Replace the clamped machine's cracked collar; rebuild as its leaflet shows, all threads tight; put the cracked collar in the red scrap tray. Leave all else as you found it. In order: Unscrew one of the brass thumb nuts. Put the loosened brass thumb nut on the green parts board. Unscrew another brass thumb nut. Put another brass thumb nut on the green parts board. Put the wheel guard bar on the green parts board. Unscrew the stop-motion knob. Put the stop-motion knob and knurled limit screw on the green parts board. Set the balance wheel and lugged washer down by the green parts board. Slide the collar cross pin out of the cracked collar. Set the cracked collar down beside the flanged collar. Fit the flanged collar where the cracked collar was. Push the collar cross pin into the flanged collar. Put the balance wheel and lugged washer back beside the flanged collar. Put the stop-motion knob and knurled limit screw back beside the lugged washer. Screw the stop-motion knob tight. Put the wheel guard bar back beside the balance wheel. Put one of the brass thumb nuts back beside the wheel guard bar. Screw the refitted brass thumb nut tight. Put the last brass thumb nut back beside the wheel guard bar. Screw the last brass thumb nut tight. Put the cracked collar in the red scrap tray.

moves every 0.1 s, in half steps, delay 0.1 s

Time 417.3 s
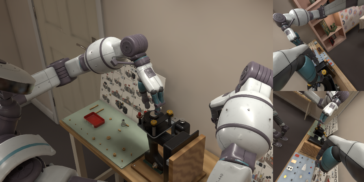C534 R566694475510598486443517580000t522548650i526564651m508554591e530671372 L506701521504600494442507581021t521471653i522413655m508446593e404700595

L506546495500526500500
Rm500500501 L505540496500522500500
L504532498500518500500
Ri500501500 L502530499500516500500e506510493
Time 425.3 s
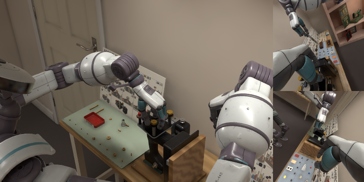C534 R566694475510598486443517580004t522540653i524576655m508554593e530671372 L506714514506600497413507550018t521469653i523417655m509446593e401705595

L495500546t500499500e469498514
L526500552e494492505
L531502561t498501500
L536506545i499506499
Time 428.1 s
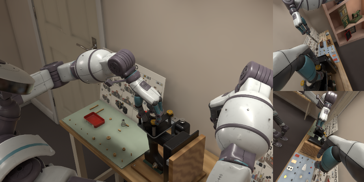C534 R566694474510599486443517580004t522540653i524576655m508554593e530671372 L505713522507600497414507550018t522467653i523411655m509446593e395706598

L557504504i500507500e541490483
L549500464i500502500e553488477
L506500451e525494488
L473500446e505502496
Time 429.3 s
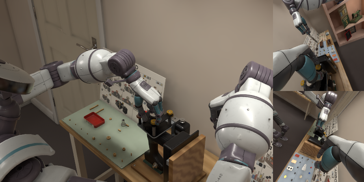C534 R566694474510599486443517580004t522540653i524576655m508554593e530671372 L505713522507600497414507550018t522467653i523410656m509446593e394705598

L556504502i500508499
L547500465i500502500
L507500448
L475498447i500499500e504498498
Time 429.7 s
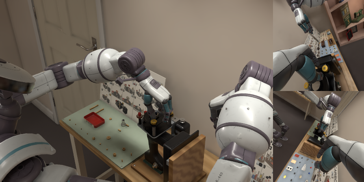C534 R566694475510598486443517580004t522540653i524576655m508554593e530671372 L513714523505600496413507549015t521467653i523417655m509446593e400705596

L471498443e507494497
L463498458t508496500
L442500494t509490500
L453500533
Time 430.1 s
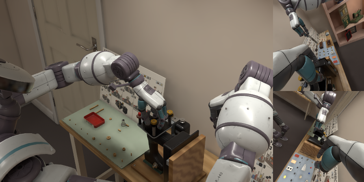C534 R566694475510598486443517580004t522540653i524576655m508554593e530670372 L506714514506600497413507550018t521469653i523417655m509446593e401705596

L495500546t500499500
L526500552
L531502561
L518504558t499501500i499506499
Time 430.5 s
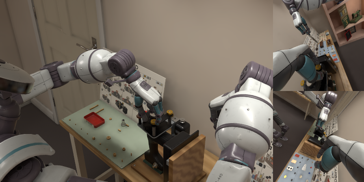C534 R566694474510599486443517580004t522540653i524576655m508554593e530670372 L505713522507600497414507550018t522467653i523410656m509446593e395706598

L503502534i500508499
Li500502500
hold
Li500499500
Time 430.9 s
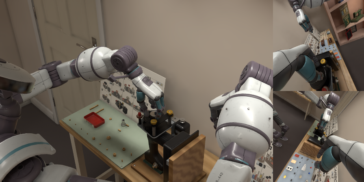C534 R566694475510598486443517580004t522540653i524576655m508554593e530671372 L505714529506600496413507549015t522467653i523417655m509446593e392706599

hold
L503502501
L503502501
hold
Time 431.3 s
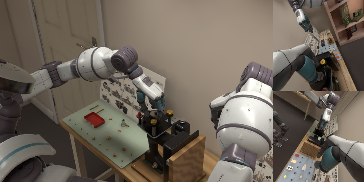C534 R566694475510599486443517580004t522540653i524576655m508554593e530671372 L506714528506600497413507549016t522467653i523417655m509446593e392706599

hold
hold
L535500479
L561500460e562490473
L536500450e548490480
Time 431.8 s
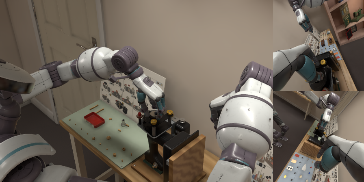C534 R566694475510598486443517580004t522540653i524576655m508554593e530671372 L508714527506600497413507549016t522467653i523417655m509446593e395706598

L489502452e508496498
L467500447e502502499
L466498445
L452498472t511494500
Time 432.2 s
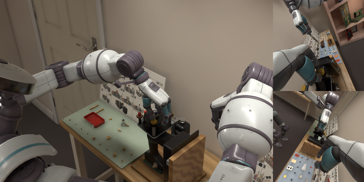C534 R567694475510599486443517580004t522540653i524576655m508554593e530671372 L511714518506600497413507549021t512473653i523417655m509446593e401704596

L442500512t509490499
L471500542t502496500
L513502551t499500500
L531502556
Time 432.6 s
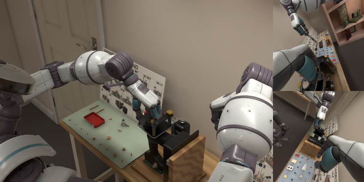C534 R566694474510599486443517580004t522540653i524576655m508554593e530671372 L502714518507600497413507549014t524466653i523417655m509446593e394706598

L531502561t498501500
L545502525i500507499
L560500481e553488477
L531500453i500501500
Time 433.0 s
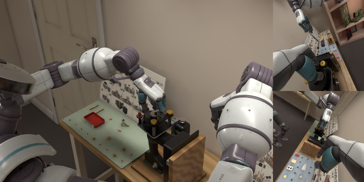C534 R566694475510599486443517580004t522540653i524576655m508554593e530671372 L509714527506600496413507549016t521467653i523416655m509446593e395706598

L487500449
L468500446
L468498446t506498500
L452500474t511493500
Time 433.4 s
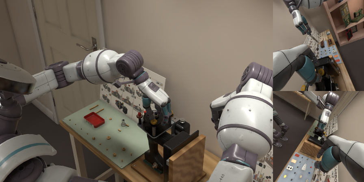C534 R567694475510599486443517580004t522540653i524576655m508554593e530671372 L510714518506600497413507549022t513473653i523417655m509446593e401704596

L441500515t507490499
L472500544t501498500
L515500550
L530502554t498501500
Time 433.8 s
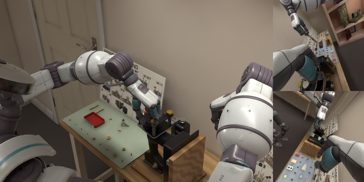C534 R566694474510599486443517580004t522540653i524576655m508554593e530671372 L502714518507600497413507549014t524466653i523417655m509446593e394706598

L529504557e490492507
L543502522i500507499
L559498479
L529498453i500501500
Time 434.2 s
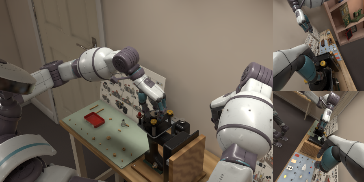C534 R566694475510599486443517580004t522540653i524576655m508554593e530671372 L509714527506600496413507549015t522467653i523417655m509446593e395705598

L488500450i500499500
L469500448
L468500446
L455500475t507491499
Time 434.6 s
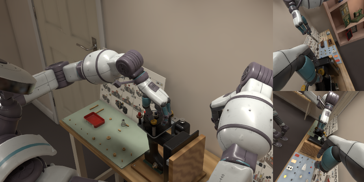C534 R567694475510599486443517580004t522540653i524576655m508554593e530671372 L511714519506600497413506549021t516472653i523417655m509446593e401705596

L443502515t505491499e444502526
L472500544t501498500
L512500550t499501500
L530500554
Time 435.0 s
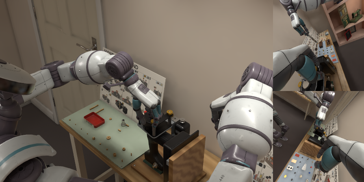C534 R566694474510599486443517580004t522540653i524576655m508554593e530671372 L502714518507600497413507549014t523466653i523417655m509446593e394705599

L530502559
L544502524i500507499
L559502479
L531500453i500501500
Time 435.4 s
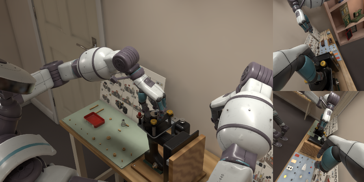C534 R566694475510599486443517580004t522540653i524576655m508554593e530671372 L509714527506600496413507549016t522467653i523416655m509446593e395705598

L487500449i500499500
L468498446e501496502
L472498445
L471498465t509491500
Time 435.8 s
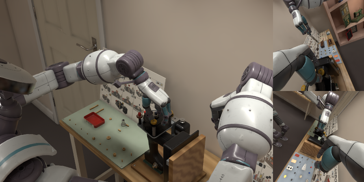C534 R567694475510599486443517580004t522540653i524576655m508554593e530671372 L510714518506600497413506549023t514475653i523417655m509446593e401705596

L472500497t505491499
L490502531502500504500t501497500
L512500545503500507500t499500500
L516498534t498501500
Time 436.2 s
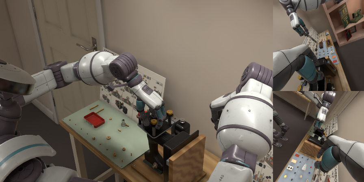C534 R566694474510599486443517580004t522540653i524576655m508554593e530671372 L506714516506600498413506549014t523466653i523417655m509446593e399705597

Lt499501500
L502502499
hold
Lt500497500i500503500
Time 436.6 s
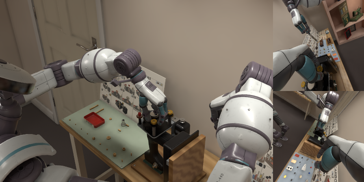C534 R566694475510599486443517580004t522540653i524576655m508554593e530671372 L508714520503600499413503550015t522467653i523417655m509446593e399703597

Lt500496500i501505500
Lt500496500
Lt499496500i500505500
Lt499500500i499500500
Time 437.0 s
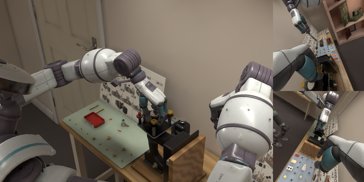C534 R566694475510599486443517580004t522540653i524576655m508554593e530671372 L508714520503600499413503550011t522464653i523420655m509446593e399703597

Lt500495499i500505499m500500499
Lt501490497i501510497m500501496
Lt502486496i502513496
Lm500500496
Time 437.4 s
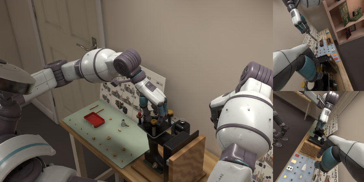C534 R566694475510599486443517580004t522540653i524576655m508554593e530671372 L508714520503600499413503549009t521463653i523422655m509446592e399703597

Lt501486496i502513496m500500496
Lm500500496
Lt501491498i501509498m500500496
Lt502495499i501505499m500500496
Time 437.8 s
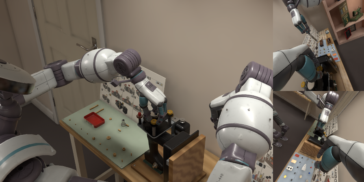C534 R566694475510599486443517580004t522540653i524576655m508554593e530671372 L508714520503600499413503549007t521462653i524423654m509446586e399703597

Lm500500496
Lm500500497
L498498501t501494499m500499498
hold
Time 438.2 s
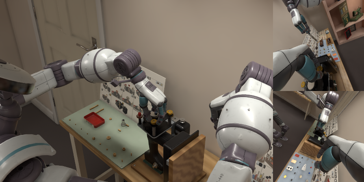C534 R566694475510599486443517580004t522540653i524576655m508554593e530671372 L508714520503600499413503549008t521463653i524422655m509446582e399703597

hold
hold
L500494500
L500486500
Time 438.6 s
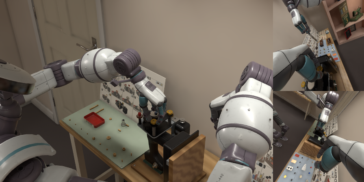C534 R566694475510599486443517580004t522540653i524576655m508554593e530671372 L507714520503600499413503549009t521463653i524422655m509445580e399703597

L500478500
L498472501
L496462506
L489456518
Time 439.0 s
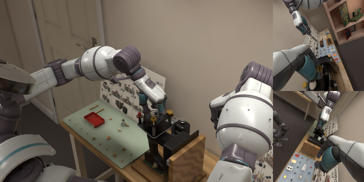C534 R566694475510599486443517580004t522540653i524576655m508554593e530671372 L507710520503600499413503550009t521463653i524422655m509445580e400701597

L472464544500502500500e466482518
L455480569500504500500e437492530
L445490590t502493498i501506498m500499499e419500534
L441496596498504501500t502492498i501507498e415506531
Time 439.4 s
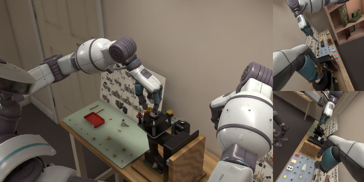C534 R567694475510599486443517580004t522540653i524576655m508554593e530671372 L502703528504600499414504551009t521463653i524422655m509445580e394698600

L441496596t502491498i501509498e413506527
L440498594501504502500t501490497i501510497m500500499e416504524
L442500593501504502500t501488497i501512497e419504520
L443506595501504502500t501487496i502513496e419506516
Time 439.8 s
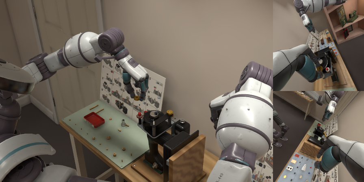C534 R566694475510599486443517580004t522540653i524576655m508554593e530671372 L490702548504600498415504553009t522462653i524422655m509444579e375699606

L447522593501504502500t501486496e419514511
L451546585501504502500e426520506
L465574567499504503500t502487497i502513496e436532501
L479590550500504500500t501491498i501509498e447538496
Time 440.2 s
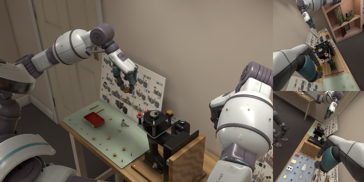C534 R566694475510599486443517580004t522540653i524576655m508554593e530671372 L478707566503600498417504555008t522462653i524423655m509444579e359702608

L491602533500504500500t501495499i500505499e459544493
L500608518i501505499e473544490
L503610512501502502500m500500501e482544489
L504610509501504502500t501494499i501507498e485544487
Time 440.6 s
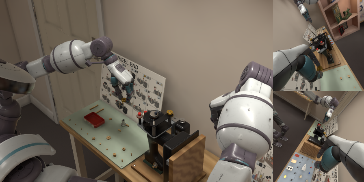C534 R566694475510599486443517580004t522540653i524576655m508554593e530671372 L475727574503600498418504557009t522462653i523422655m509444579e350711607

L504610509t501492498i501508498e485544487
L504612509500502500500t502493498i501507498m500500499e485544487
L504610509501502497500t502491498i501508498e487542486
L504606509501502497500t501490498i501509498
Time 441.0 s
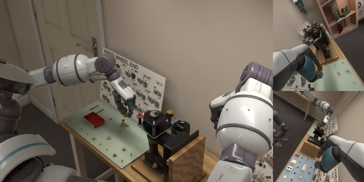C534 R566694475510599486443517580004t522540653i524576655m508554593e530671372 L476750576502600498419503559009t522462653i524422655m509444579e347720604

L504598509502502499500t501489497i501510497
L503592507500502500500t501488497i502512496
L503580507500502500500t501487497i502514496
L502570504t501489497i501511497
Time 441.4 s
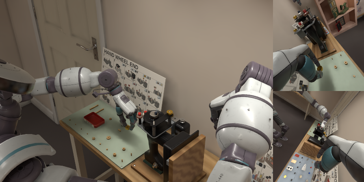C534 R566694475510599486443517580004t522540653i524576655m508554593e530671372 L477770578503600498420503561008t522462653i523423655m509444578e346728601

L501556502t501490498i501509498
L501546502t501495499i501505499e497512495
L501534502
L500524500m500500501
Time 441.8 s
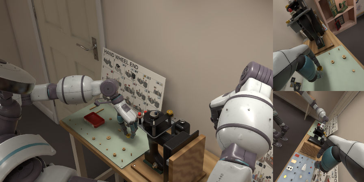C534 R566694475510599486443517580004t522540653i524576655m508554593e530671372 L477783579502600498421503561008t522462653i523422655m509444578e346733599

hold
L500504500
hold
hold
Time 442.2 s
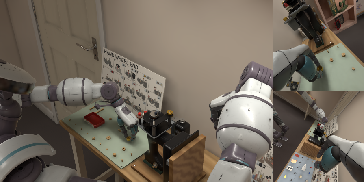C534 R566694475510599486443517580004t522540653i524576655m508554593e530671372 L477786579503600498421503561009t522462653i524422655m509444579e346734599

hold
L500502500
L500506500
L500510500
L500510500
L500510500
